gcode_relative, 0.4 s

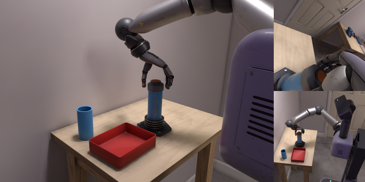R 489 -145 163, 0 1 -100, -62 -78 0, 63, tips 12 1 105, 17 77 106, 4 77 106, -10 77 102. Base. Camera -56 356 380, 75 -58 -31, -61 -79 1

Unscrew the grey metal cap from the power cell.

G91 G1 X-2.5 Y-0.9 Z0.0 A-0.1 B-0.2 C-49.6 S62.9
